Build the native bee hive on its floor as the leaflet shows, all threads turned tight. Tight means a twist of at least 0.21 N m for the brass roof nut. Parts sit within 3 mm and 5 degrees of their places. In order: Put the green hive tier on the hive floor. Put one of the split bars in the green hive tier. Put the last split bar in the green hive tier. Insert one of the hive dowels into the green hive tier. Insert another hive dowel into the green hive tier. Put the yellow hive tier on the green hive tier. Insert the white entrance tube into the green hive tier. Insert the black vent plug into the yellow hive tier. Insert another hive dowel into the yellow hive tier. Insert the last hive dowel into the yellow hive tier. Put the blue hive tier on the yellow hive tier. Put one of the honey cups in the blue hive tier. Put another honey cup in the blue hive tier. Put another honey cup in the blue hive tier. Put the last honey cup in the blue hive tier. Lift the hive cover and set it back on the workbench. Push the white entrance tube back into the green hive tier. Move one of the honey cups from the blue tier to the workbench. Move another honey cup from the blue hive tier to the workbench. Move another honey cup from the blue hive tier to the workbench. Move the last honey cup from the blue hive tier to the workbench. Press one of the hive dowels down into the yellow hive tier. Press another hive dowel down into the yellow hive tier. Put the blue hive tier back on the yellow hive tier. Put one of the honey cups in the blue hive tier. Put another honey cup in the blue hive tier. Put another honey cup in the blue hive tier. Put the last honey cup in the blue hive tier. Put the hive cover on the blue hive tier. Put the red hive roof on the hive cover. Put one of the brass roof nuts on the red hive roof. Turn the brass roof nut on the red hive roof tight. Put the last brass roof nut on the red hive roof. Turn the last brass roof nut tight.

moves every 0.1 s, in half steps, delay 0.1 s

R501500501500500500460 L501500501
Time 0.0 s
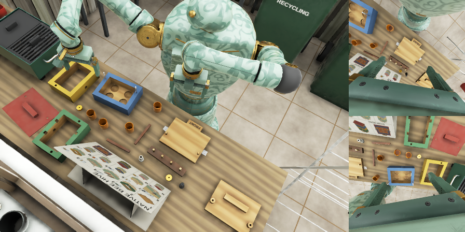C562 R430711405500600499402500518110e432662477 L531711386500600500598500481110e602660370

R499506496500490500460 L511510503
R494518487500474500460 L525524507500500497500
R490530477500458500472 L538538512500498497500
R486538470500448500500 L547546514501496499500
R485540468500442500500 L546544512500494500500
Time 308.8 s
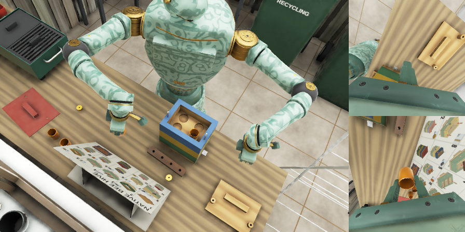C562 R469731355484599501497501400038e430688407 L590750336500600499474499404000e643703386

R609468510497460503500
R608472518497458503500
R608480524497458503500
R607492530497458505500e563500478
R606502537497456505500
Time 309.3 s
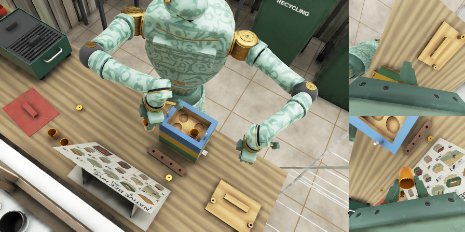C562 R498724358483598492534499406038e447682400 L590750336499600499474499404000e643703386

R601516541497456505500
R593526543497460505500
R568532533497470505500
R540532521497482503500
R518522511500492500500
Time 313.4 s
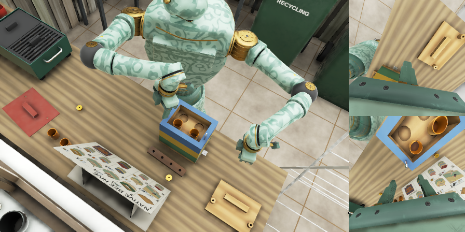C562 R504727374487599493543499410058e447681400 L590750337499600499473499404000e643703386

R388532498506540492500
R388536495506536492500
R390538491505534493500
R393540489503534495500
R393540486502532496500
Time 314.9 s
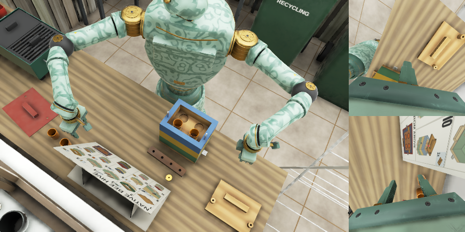C562 R420760363501600501461502408058e405708432 L590750337499600499474499404000e643703386

R404550476497522503500
R420548480496518501500
R450546486497512500500
R476536492499506501500
R492520494
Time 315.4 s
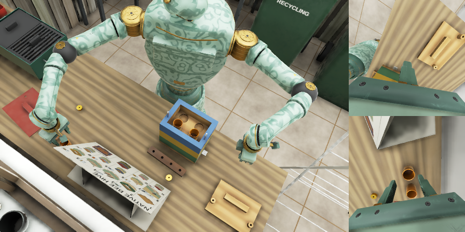C562 R400773358501600500447501415058e406715430 L590750336499600499474499404000e643703386

R497506497
hold
hold
hold
R501522501
R503544503497500500500
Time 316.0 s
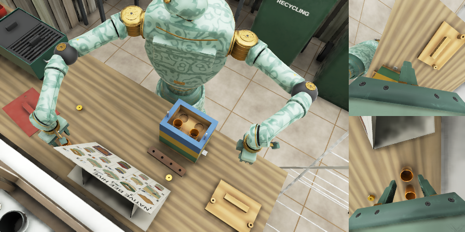C562 R400774357500600500447500415058e407716429 L590750336499600499473499404000e643703386

R504554502
R501544501
R500526500500500500500
R500508500
hold
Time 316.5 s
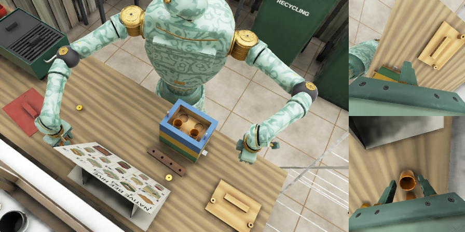C562 R400785357500600499447499415058e408721429 L590750336499600499473499404000e643703386

hold
R501498501500500500479
hold
hold
hold
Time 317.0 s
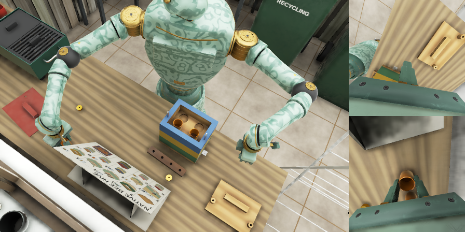C562 R400785357500600499447499415038e408721429 L590750336499600499474499404000e643703386

hold
R499498501
R500492500
R506466500500498500500
R515440502499494499500
R539420508497486497500
R563414510497478494500
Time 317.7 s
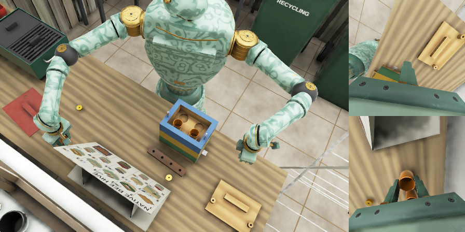C562 R402777358501600498450499414038e407718430 L590750336499600499474499404000e643703386

R576412513497472494500
R579414513499470493500
R583416511499470493500
R586418512498468491500
R590422510497466494500
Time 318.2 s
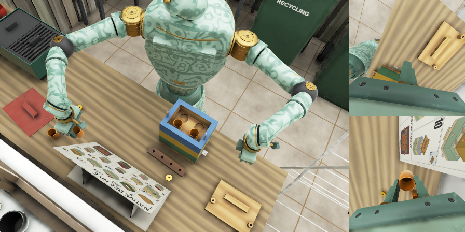C562 R422755361507600496473498404038e404710433 L590750336499600499474499404000e643703386

R594424512497466494500
R599428511497466494500
R599434511497464494500
R601438511497462494500
R603440513497462494500
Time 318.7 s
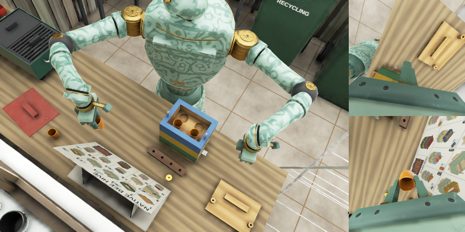C562 R447737364512599496504496400038e407702428 L590750337500600499474499404000e643703386

R604442514497462497500
R606446513496460498500
R607450514496460498500
R607454514497460497500
R607458514497458500500
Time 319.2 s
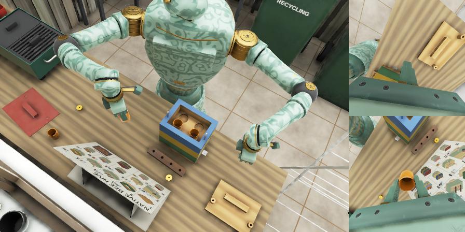C562 R474723367514599498538493408038e416693417 L590750336500600499474499404000e643703386

R610462514496458501500
R611468513496456501500
R613472512496456501500
R613480512496454501500
R614488513496454504500
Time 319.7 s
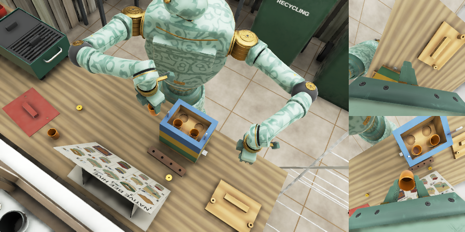C562 R503714370513599500571491430038e435686405 L590750336500600499474499404000e643703386

R614500510496452504500
R613512506495452507500
R608528500495452507500e609526469
R603544498495452507500e610546473
R597558494495454507500e604554481
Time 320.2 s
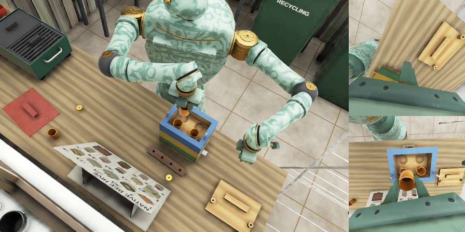C562 R532717372506600501594495467038e462686395 L590750337500600499474499404000e643703386

R584564492495458507500e598554490
R560558492495470507500e568548498
R536546495497482503500e535532500
R516530497497490500500e513514499
R504516499e501504499
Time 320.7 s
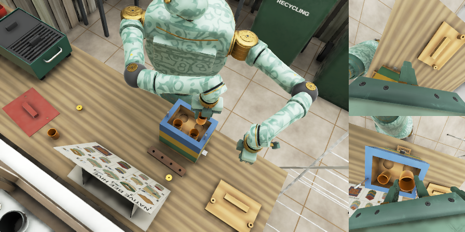C562 R549732370500600500600500495038e483697393 L590750337499600499473499404000e643703386

L500498500
hold
hold
R500500500
hold
R501502501
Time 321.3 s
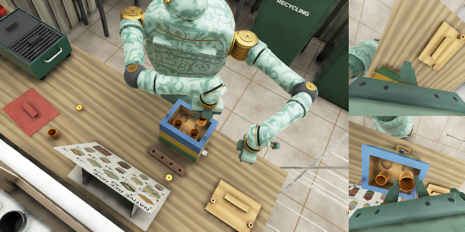C562 R549733370501600499600499496038e483698393 L590750336499600499474499404000e643703386

R500508503
R500526503
R500542503
R500550500
R500548500
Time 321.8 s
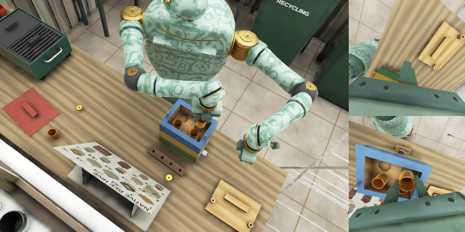C562 R549739370500600499600500496038e483702393 L590750336499600499473499404000e643703386

R500538503
R500526503
R499520501
R499518501
R499514501
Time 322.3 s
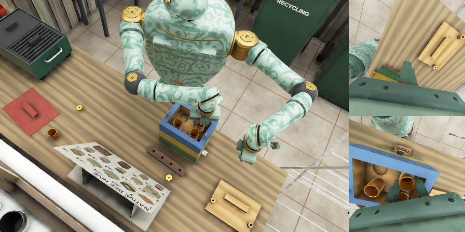C562 R549748370500600499600500496038e482709392 L590750336499600499473499404000e643703386

R500506500
R501502501
hold
hold
R500502500500500500509
hold
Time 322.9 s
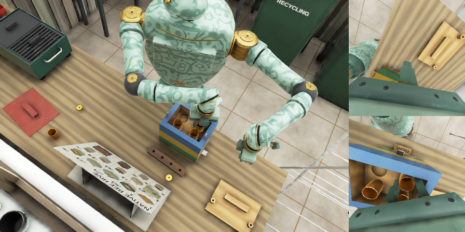C562 R549749370500600499600500496038e482710393 L590750336499600499474499404000e643703386

hold
R500498503
R500484503 L499506487500504497540
R499460501 L502520460498508491540
R500440500 L503536435495514488540
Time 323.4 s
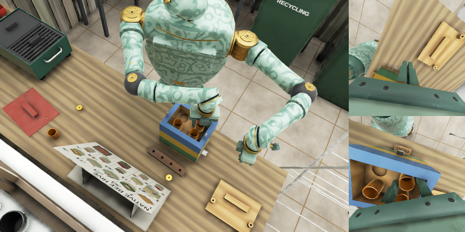C562 R549748370500600499600500496047e482710392 L590751334501600499472500404018e642703385

R500428500 L504548415492518485516
R500424500 L504552405491520484500
R497422500 L502552401490520482500
R473440494501512501500 L504552402490522482500
R431472486504532502500 L505552404491522484500
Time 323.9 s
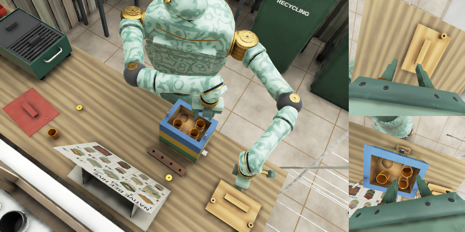C562 R548729370500600499600500495047e483695393 L591764311513599493457499410049e628706376

R398500479506546500511e411496497 L503548419492516485500
R385512477504548499500 L500544449493510490500
R386516478503548500500 L501534475495506494500
R388520480504546502500 L503520489
R386522478504544502500
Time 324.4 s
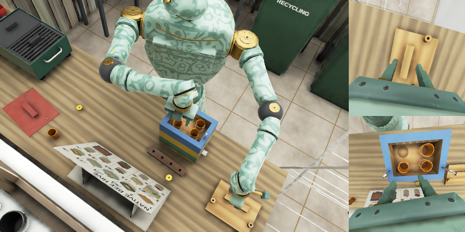C562 R522730364501600502590500457058e462693394 L592775297521597487447500415049e611712369

R386524478503544500500
R388526480503542500500
R389526484503540500500
R389526487501540501500
R387526491501540501500
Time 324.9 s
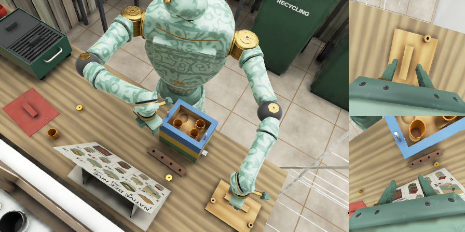C562 R493736359503600504567501426058e439696400 L592775296521597486447499415049e611713369

R387526494501540501500e434522540
R387528497501538501500
R388528498500538503500
R388528501500538503500
R388528504500538503500
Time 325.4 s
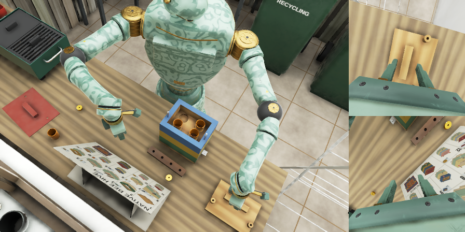C562 R463744357504600504537502407058e421701411 L591775296521597486447499415049e611713369

R386530508501538501500
R389530511501538501500
R389530514499536501500
R390532518498536504500
R391532520498536504500
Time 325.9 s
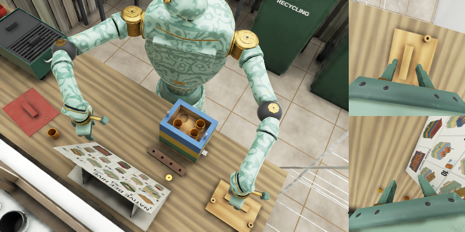C562 R434752359504600503504502400058e409706424 L592775296521597486447499415049e611713369

R391532520500536503500
R391534520499538501500
R391538523498538504500
R393540524498536504500
R395540524498536504500
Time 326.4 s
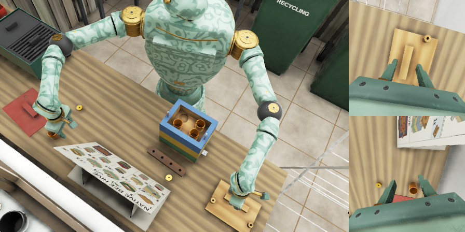C562 R406762364503600501470502404058e403710435 L591775296521597486447499415049e611713369

R398540524498536504500
R415540520498530504500
R444540513498518504500
R473532506500510503500
R489518502499504501500
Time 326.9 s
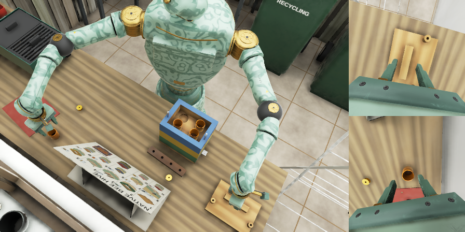C562 R384772369501600500448500415058e401714439 L591775296521597486447499415049e611713369

R496508501
hold
hold
R503498500
hold
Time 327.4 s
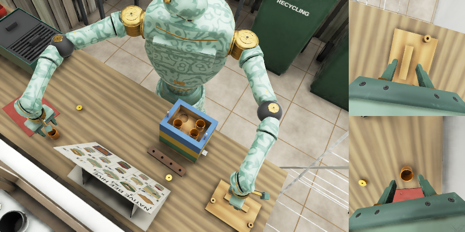C562 R383774369500600499447499415058e402715439 L592775296521597486447499415049e611713369

R501510501
R503534500
R503550500
R501550501 L500500500
R500536503
